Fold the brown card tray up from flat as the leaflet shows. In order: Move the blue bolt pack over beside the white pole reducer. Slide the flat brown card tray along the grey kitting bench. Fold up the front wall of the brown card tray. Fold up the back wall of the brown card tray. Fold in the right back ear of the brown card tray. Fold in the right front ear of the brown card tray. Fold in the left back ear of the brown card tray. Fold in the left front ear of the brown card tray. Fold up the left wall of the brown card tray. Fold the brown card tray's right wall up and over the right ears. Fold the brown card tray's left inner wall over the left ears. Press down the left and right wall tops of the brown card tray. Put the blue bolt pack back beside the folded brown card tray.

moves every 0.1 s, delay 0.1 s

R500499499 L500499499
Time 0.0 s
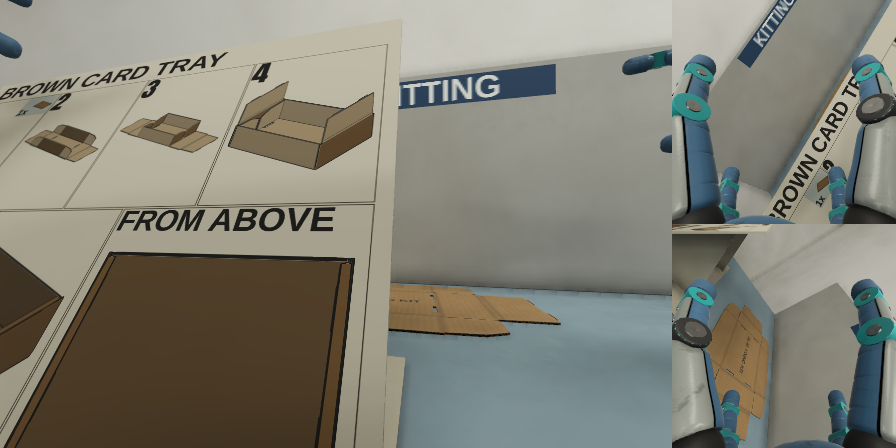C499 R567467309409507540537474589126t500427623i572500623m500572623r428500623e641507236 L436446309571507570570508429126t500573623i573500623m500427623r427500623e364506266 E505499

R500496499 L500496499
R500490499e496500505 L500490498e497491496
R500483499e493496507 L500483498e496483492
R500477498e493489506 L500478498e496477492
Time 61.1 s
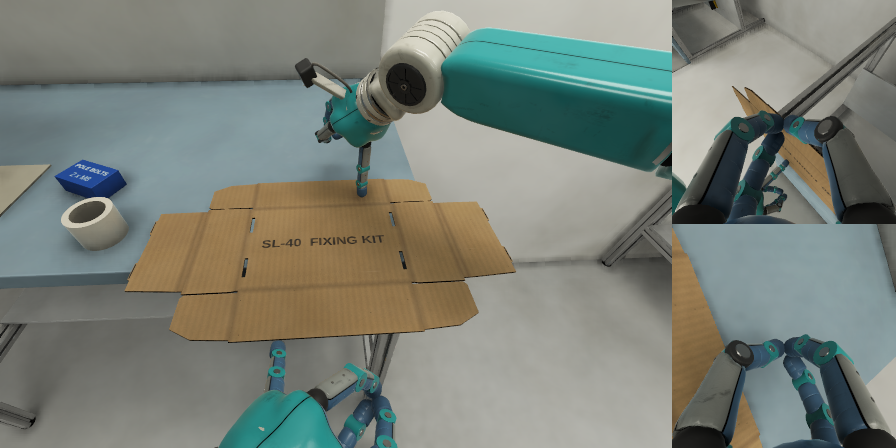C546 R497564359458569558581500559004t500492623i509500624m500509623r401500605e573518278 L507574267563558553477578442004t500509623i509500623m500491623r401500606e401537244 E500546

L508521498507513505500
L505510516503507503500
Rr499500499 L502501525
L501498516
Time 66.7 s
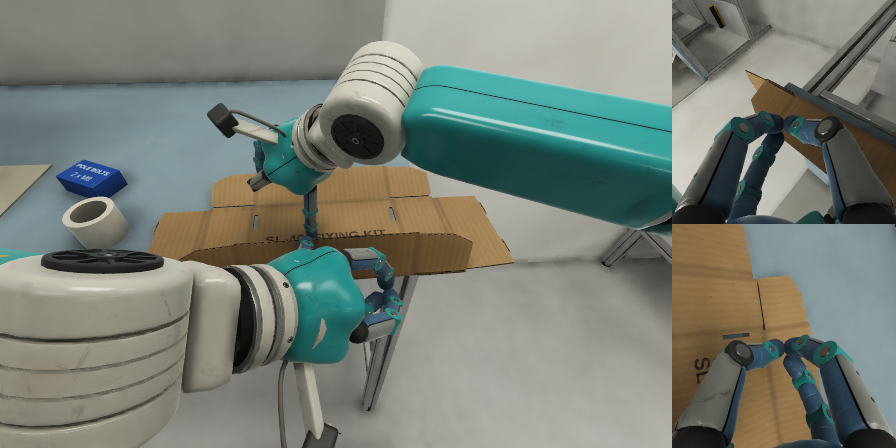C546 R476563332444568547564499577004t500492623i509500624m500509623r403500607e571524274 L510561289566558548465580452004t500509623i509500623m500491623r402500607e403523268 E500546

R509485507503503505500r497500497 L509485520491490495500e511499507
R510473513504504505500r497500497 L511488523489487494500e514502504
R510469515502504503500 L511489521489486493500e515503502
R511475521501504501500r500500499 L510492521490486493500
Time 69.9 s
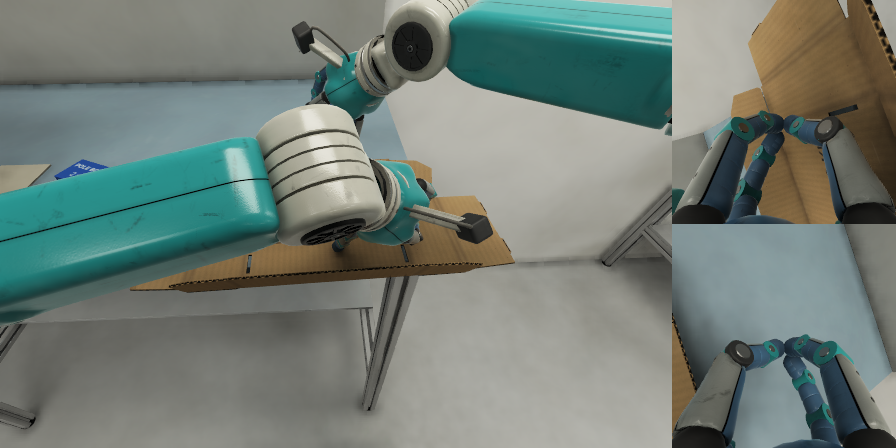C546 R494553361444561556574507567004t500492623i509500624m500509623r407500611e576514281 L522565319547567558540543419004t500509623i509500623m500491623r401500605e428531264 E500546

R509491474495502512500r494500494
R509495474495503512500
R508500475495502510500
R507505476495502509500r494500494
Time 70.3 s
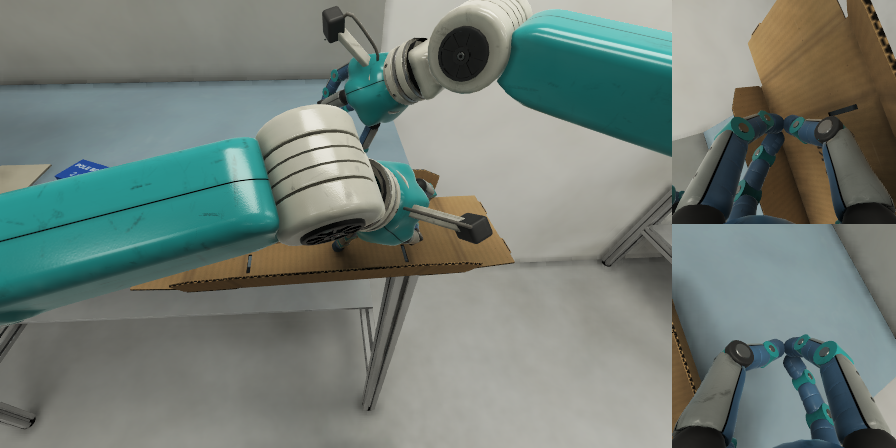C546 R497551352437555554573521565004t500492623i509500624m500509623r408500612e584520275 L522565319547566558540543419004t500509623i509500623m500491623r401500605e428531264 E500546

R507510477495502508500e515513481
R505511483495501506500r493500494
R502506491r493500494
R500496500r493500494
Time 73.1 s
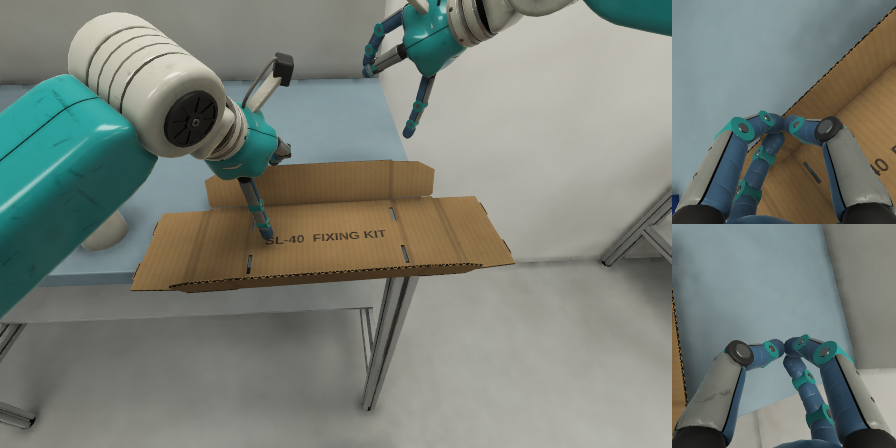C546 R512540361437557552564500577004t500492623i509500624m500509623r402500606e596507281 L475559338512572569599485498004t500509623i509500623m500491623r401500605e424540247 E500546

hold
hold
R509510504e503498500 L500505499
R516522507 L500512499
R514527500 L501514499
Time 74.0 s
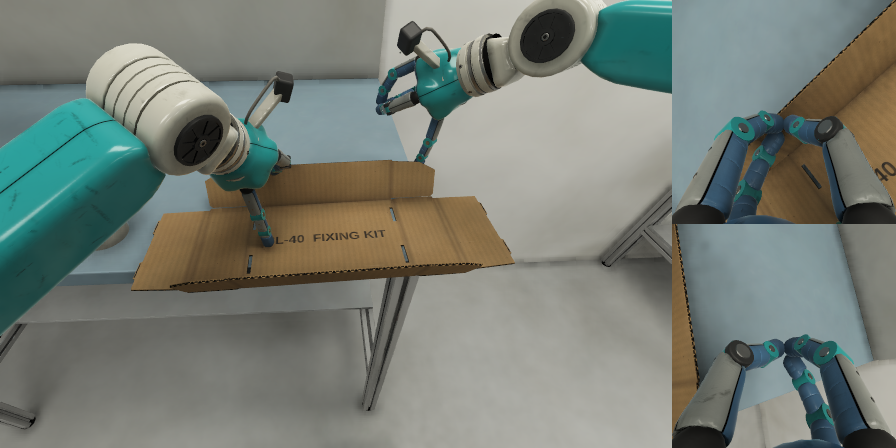C546 R518553357437557553564500577004t500492623i509500624m500509623r402500607e601513274 L475564339513573568599485498004t500509623i509500623m500491623r401500606e425541247 E500546

R497494470
R488493473r499500499 Li497500499
R481494479 Li496500499
R474495488r499500499 Li494500498
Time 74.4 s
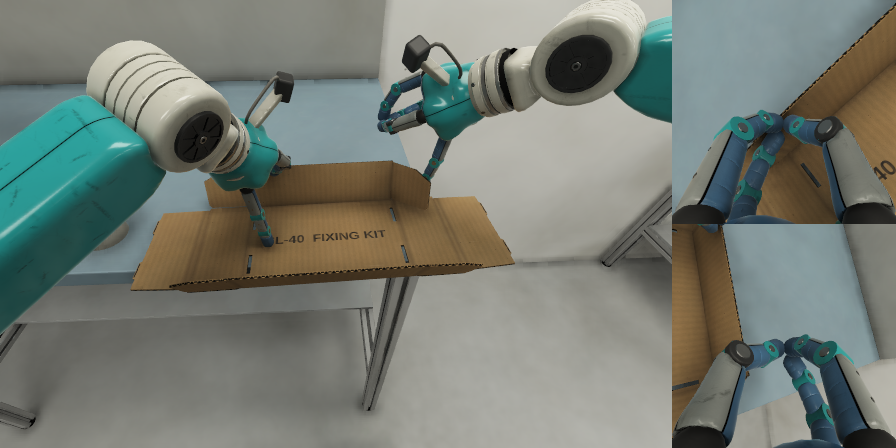C546 R516552346437557553564500577004t500492623i509500624m500509623r402500607e603517269 L475564339512573567599485498004t500509623i510500624m500491623r401500606e425541247 E500546

R470496496r499500499 Li493500497
R469499504r499500499 Li491500496
R470502511e473499514
R474506516
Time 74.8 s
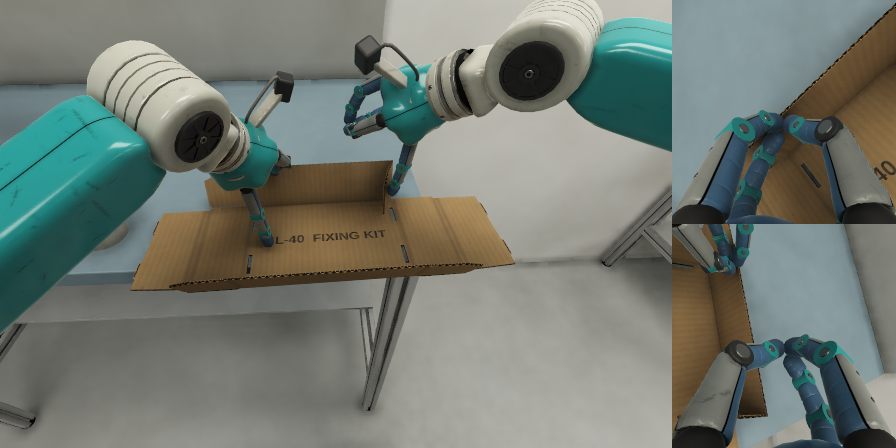C546 R504551343437557552564500577004t500492623i509500624m500509623r401500606e594521270 L475564339512573567599485498004t500509623i510500624m500491623r401500606e425541247 E500546

R480508519
R489506512
R497501504r501500501
hold
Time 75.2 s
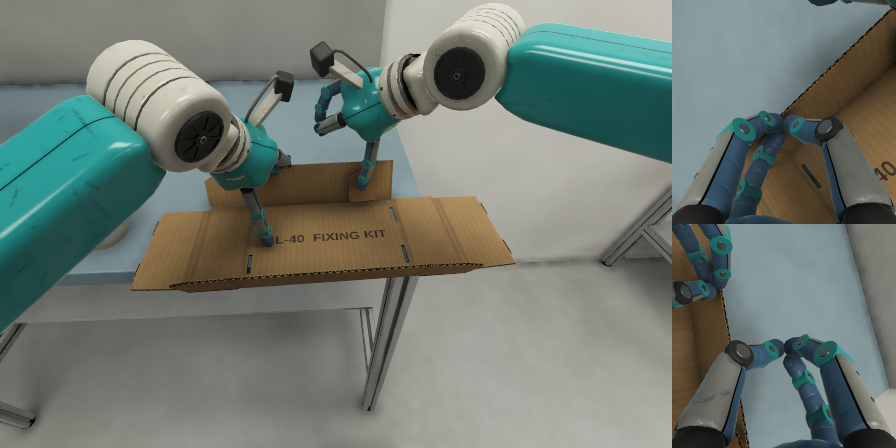C546 R495554349437558552564500577004t500492623i509500624m500509623r401500605e585519275 L475564339512573567599485498004t500509623i510500624m500491623r401500605e425541247 E500546

Rr503500502
R501498497r504500503
R506495481r504500503
R513491465r501500501
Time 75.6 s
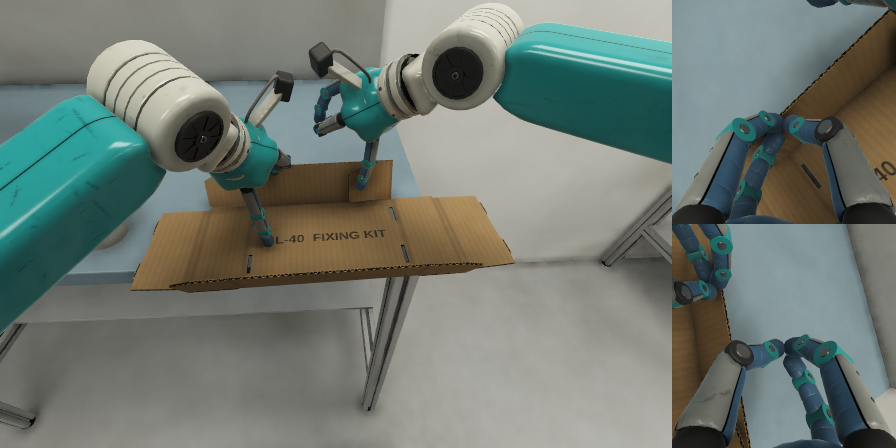C546 R495554349437558552564500577004t500492623i509500624m500509623r403500607e585520275 L475564339512573567599485498004t500509623i510500624m500491623r401500605e425541247 E500546

R522487460r498500498
R528485462500500500500r497500498
R529482466e536499478
R529481467e536495480
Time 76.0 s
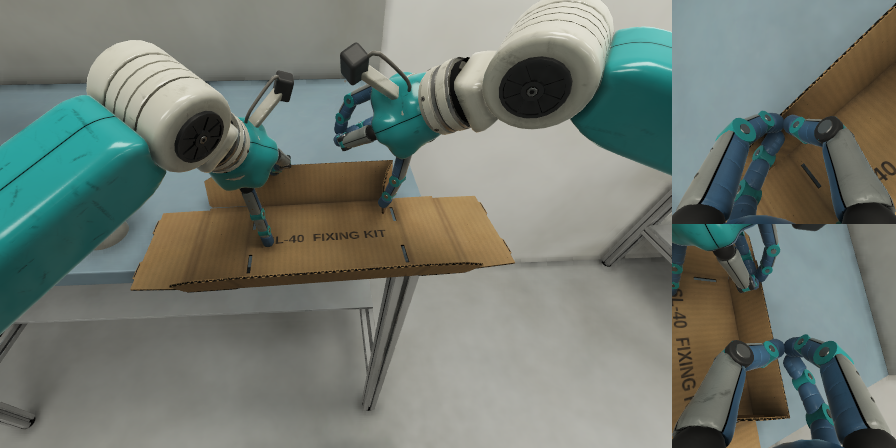C546 R504550333437557553564500577004t500492623i509500624m500509623r403500608e597525264 L475564339512573567599485498004t500509623i509500624m500491623r401500606e425541247 E500546

R529481466
R528484464
R524489461
R520496459
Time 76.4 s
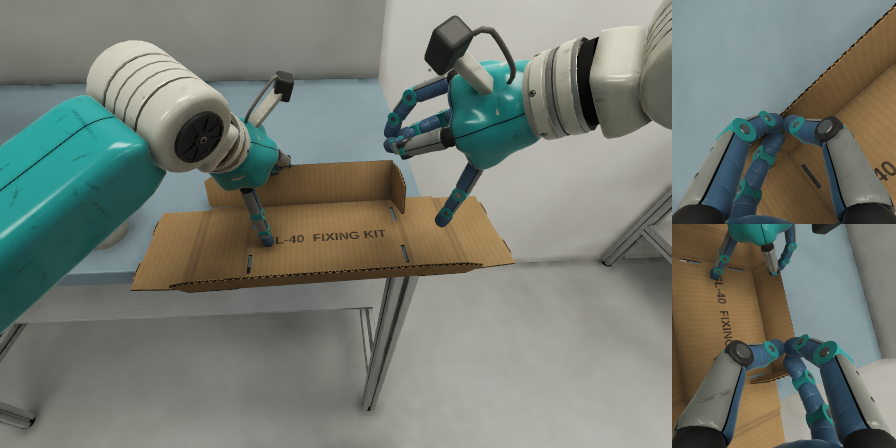C546 R517542318437557552564500577004t500492623i509500624m500509623r402500606e613523254 L475564339512573567599485498004t500509623i509500624m500491623r401500605e425541247 E500546

R514509463
R508520472
R502526494e502504486
R499526516 L500508498
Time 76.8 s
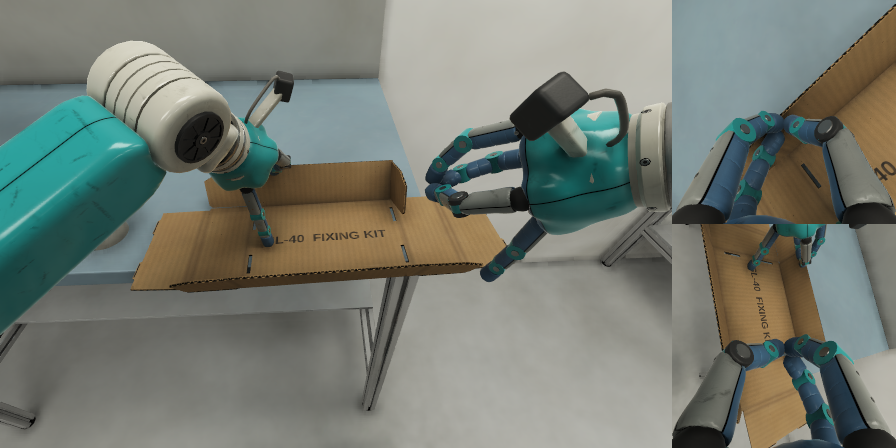C546 R523546302437557552564500577004t500492623i509500624m500509623r402500606e620525239 L475564339512573568599485498004t500509623i509500624m500491623r401500606e425541247 E500546

R497517528
R496506531
R494497532
R492493531r502500502
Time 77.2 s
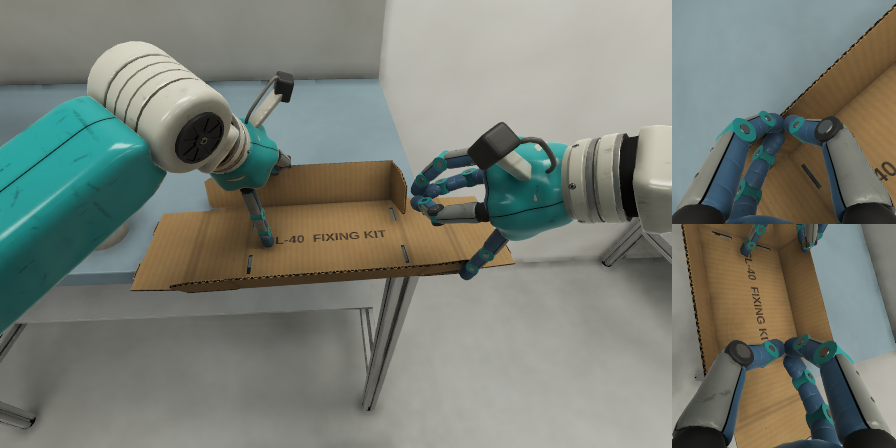C546 R522554312437557552564500577004t500492623i509500624m500509623r401500606e617525244 L475564339512573567599485498004t500509623i509500624m500491623r400500605e425541247 E500546

R485492526r503500503
R478494520r503500503
R472495510r503500502e477505517
R469496500r502500502
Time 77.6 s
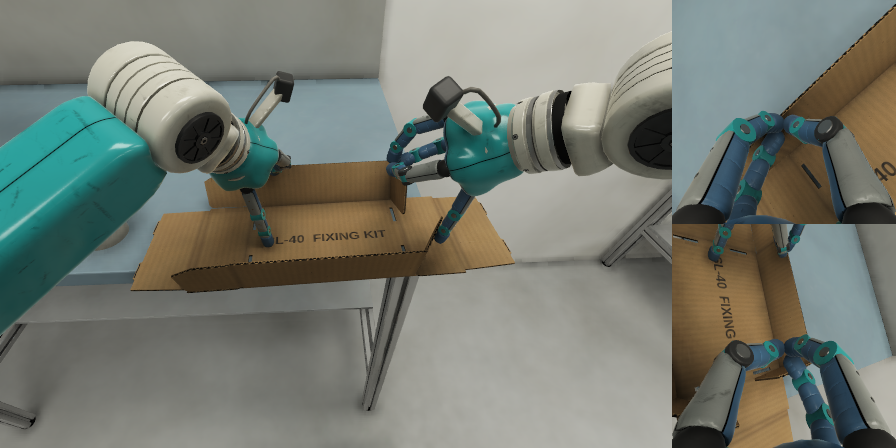C546 R516552323437557552564500577004t500492623i509500624m500509623r401500606e610525255 L475564339512573568599485498004t500509623i509500624m500491623r400500605e425541247 E500546

R470499491r503500502
R473502485r505500503
R478506479r504500503
R483509477
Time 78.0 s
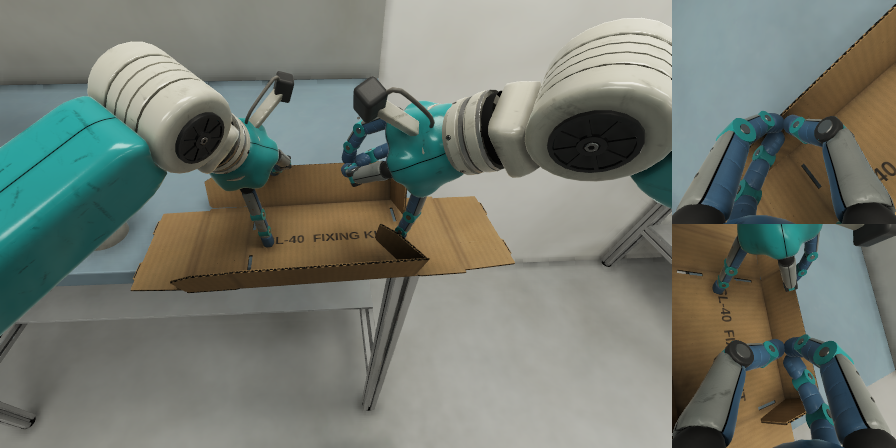C546 R503552320437557552564500577004t500492623i509500624m500509623r404500608e599530257 L475564339512573567599485498004t500509623i509500624m500491623r400500605e425541247 E500546

R491506485r496500497
R498501498r495500496
R501496517r495500496
R504492534r495500496e500485526
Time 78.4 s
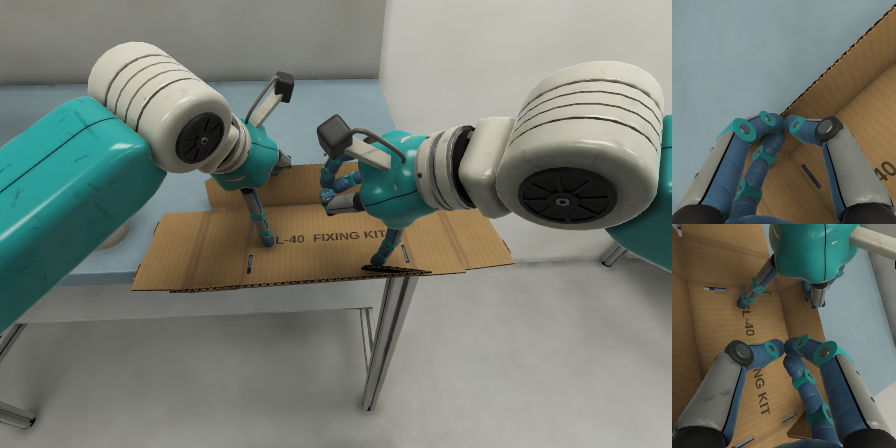C546 R498555314437557552564500577004t500492623i509500624m500509623r404500608e596534252 L475564339512573568599485498004t500509623i509500624m500491623r400500605e425541247 E500546

R509490540r496500496e504480529
R513490537r501500500e506480524
R509493522
R503496507
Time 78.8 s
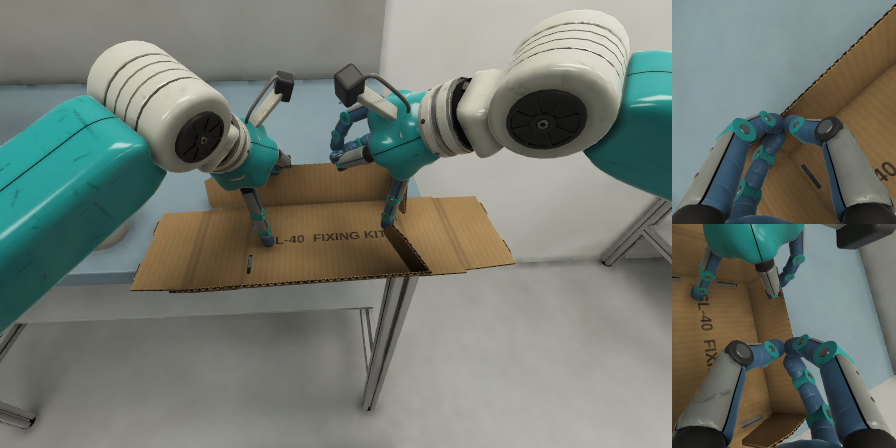C546 R502551329437557552564500577004t500492623i509500624m500509623r400500604e597526263 L475564339512573567599485498004t500509623i509500624m500491623r400500605e425541247 E500546

Rr497500497
Rr496500496
Rr497500497
Rr499500499
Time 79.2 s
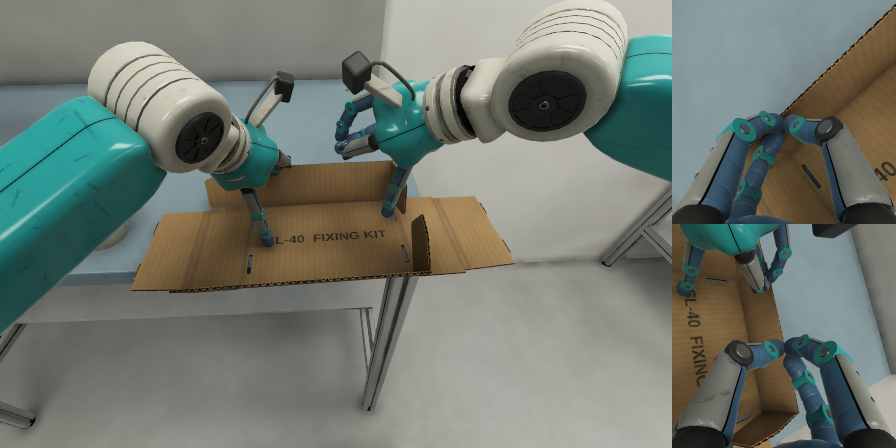C546 R503551331437557552564500577004t500492623i509500624m500509623r401500606e597525264 L475564339512573567599485498004t500509623i509500624m500491623r400500605e425541247 E500546

R500499500
R500500500
hold
hold
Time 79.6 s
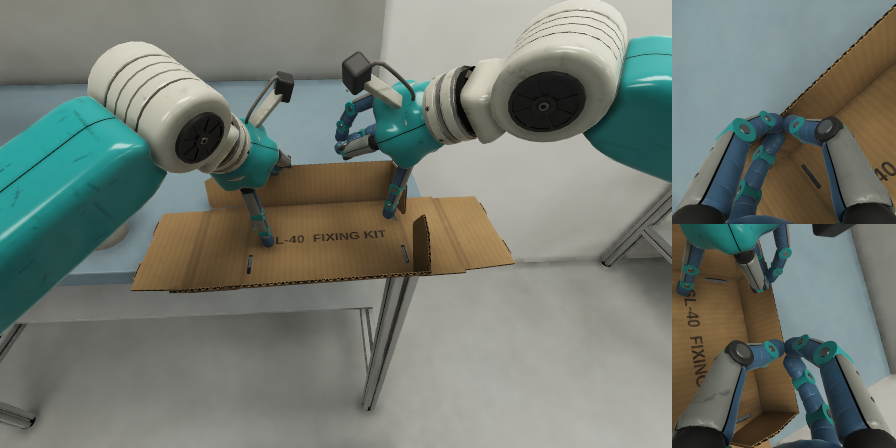C546 R503551331437557552564500577004t500492623i509500624m500509623r401500606e597525264 L475564339512573567599485498004t500509623i509500624m500491623r400500605e425541247 E500546

hold
R502502505497507500500 L504488498504507501500e490499501
R504506509494515499500 L508468499506514502500e483495509
R504507509493517499500 L507455505509517502500i501500500e481490517
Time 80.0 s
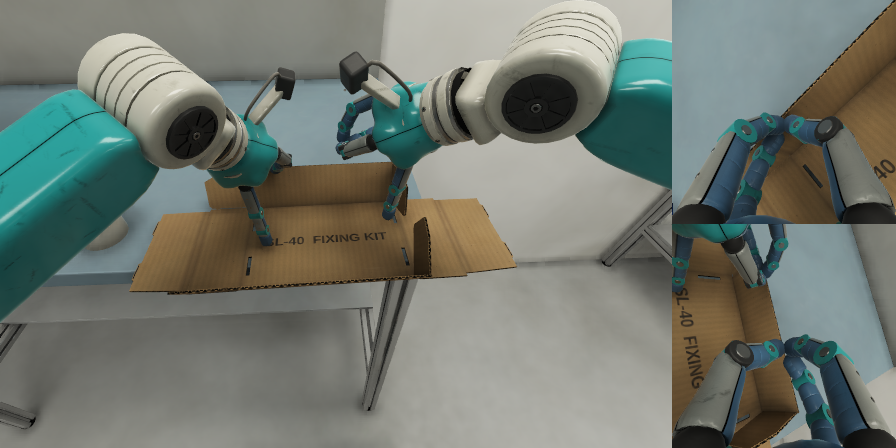C546 R503552333441559555569502572004t500492623i509500624m500509623r401500605e596526263 L476560338516572568599486490004t500509623i507500623m500491623r401500605e423540247 E500546

R505506508494517500500 L503458510508517502500
R507507508494518500500 L499463518507517502500
R508508508494518500500 L495470525506518501500
R507507507494517501500 L491480526506518501500
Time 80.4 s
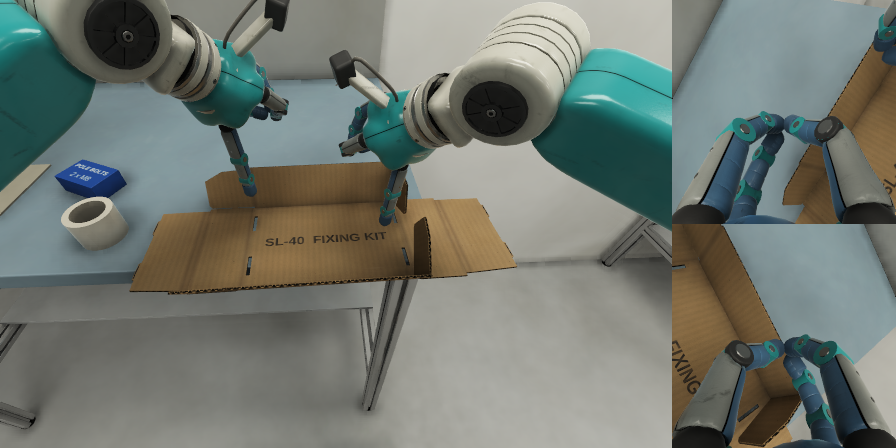C546 R507557338459566563587509548004t500492623i509500624m500509623r401500605e585532260 L477542346535564568592493460005t500509623i509500624m500491623r401500605e413532259 E500546

R508507505494517501500 L488490525506517501500
R509507504494518501500e485505497 L485495525507517501500
R509508504494516501500 L482498525507516500500
R506510503497510501500 L482509518504510500500
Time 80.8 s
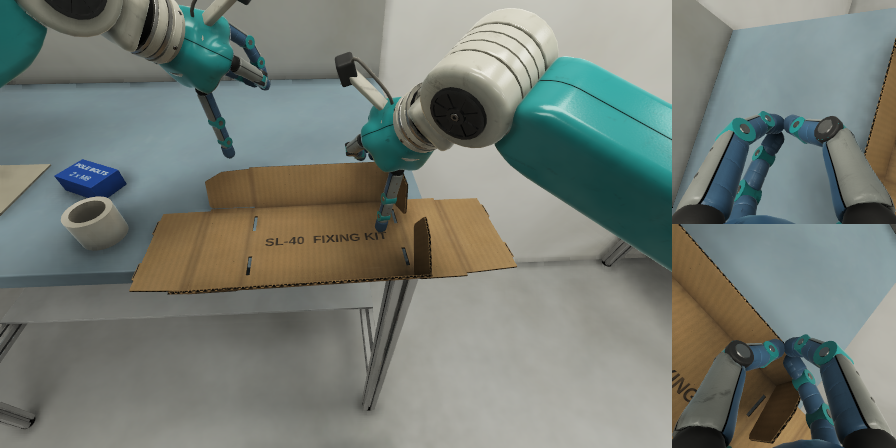C546 R510560340473571565596513525004t500492623i509500624m500509623r401500605e580534258 L472539356549559565580499440005t500509623i509500624m500491623r400500605e405526265 E500546

R502513500 L484521509
R500514498 L490527497e494504491
R500513498 L496526487
R500512498 L499518478
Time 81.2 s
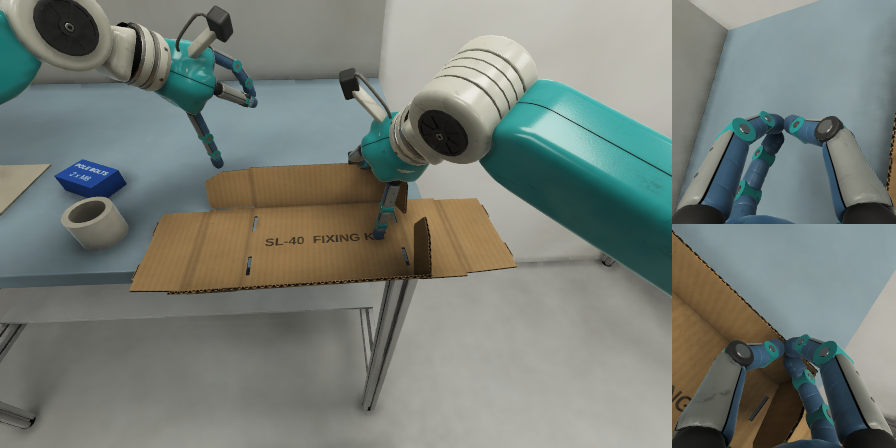C546 R511565341476572565597515520004t500492623i509500624m500509623r400500605e577536257 L466550358552557563577500436005t500509623i509500624m500491623r400500605e400525263 E500546

L503507472
L506498470
L509494470r501500500
L516493476
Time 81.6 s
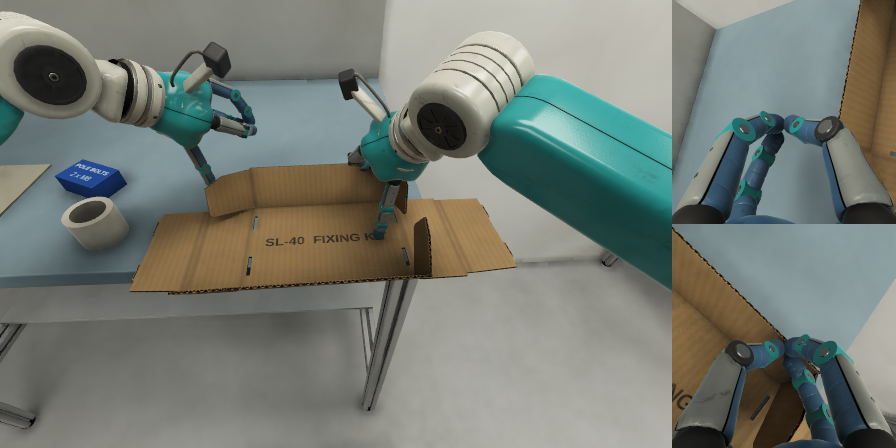C546 R511565341476574563597515520003t500492623i509500624m500508623r401500606e577535258 L469552345552557563577500436005t500509623i509500624m500491623r401500606e398530254 E500546

L523494484r499500499
L529495493r496500496
L531496501r496500496
L530499510r498500498
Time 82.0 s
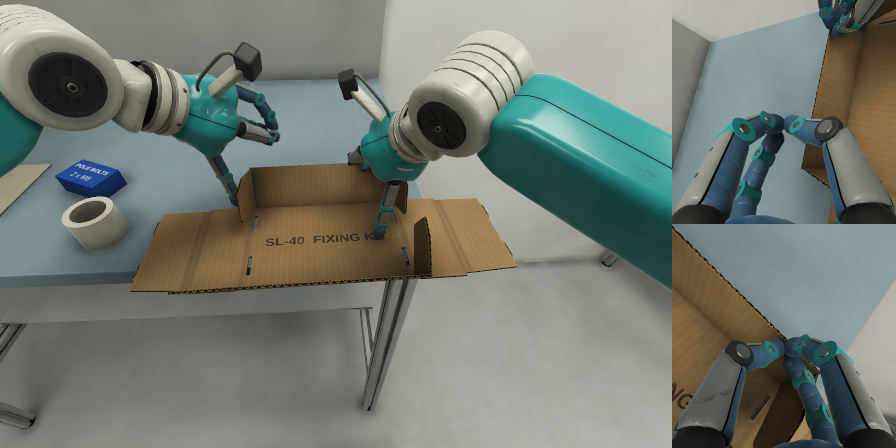C546 R511565341476574563597515520003t500492623i509500624m500508623r401500606e577535258 L479550341552557563577500436005t500509623i509500624m500491623r401500606e403533253 E500546

L527502516500500499500
L522506521
L516509522r501500501
L509506514
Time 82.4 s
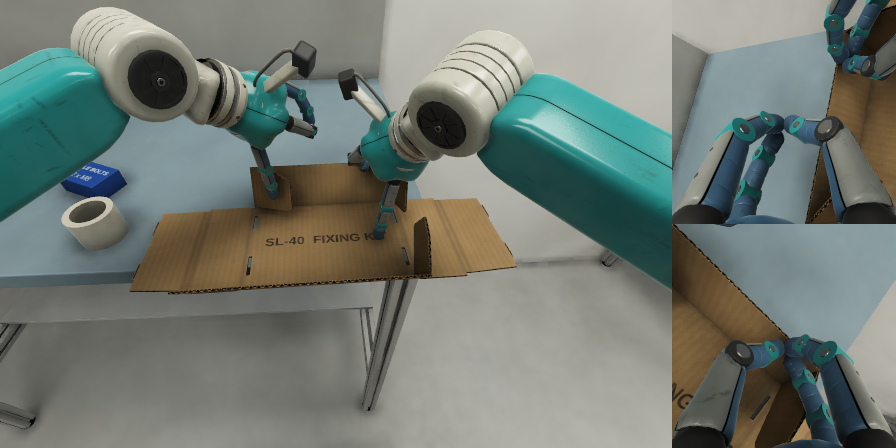C546 R511565341476574563597515520003t500492623i509500624m500508623r401500606e577535258 L489552349553557563577499436005t500509623i509500624m500491623r399500604e414533259 E500546

hold
hold
hold
hold
